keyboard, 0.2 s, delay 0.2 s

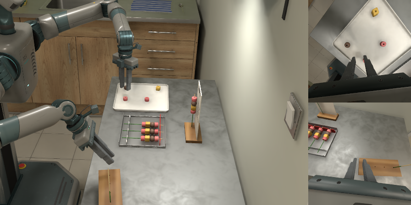R -135 913 1118, 58 81 4, 4 2 -100, 24. L -116 942 1719, 0 100 0, 79 0 -62, 32. Base. Camera 1005, 2 51 86, 100 -3 0

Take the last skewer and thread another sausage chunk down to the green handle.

R> a10 f4 s48 q1 l8 L> s10
